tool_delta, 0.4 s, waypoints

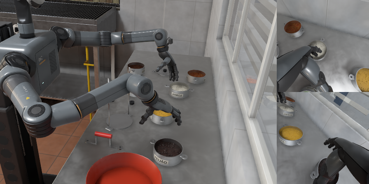R 106 630 925, -6 99 12, 96 3 27, 96, tips 16 -26 116, 31 119 115, 6 121 116, -19 120 113. L 175 626 1359, -23 76 -60, -74 -54 -40, 96, tips 17 26 116, 31 -120 115, 6 -120 117, -19 -120 113. Base. Camera 764, 2 47 88, 100 -3 0

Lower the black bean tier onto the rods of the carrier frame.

R439515520506486455500t500500500i500500500m500500501r500500500 L508432498541474483500t500500500i500500500m500500500r500500500 B500500500
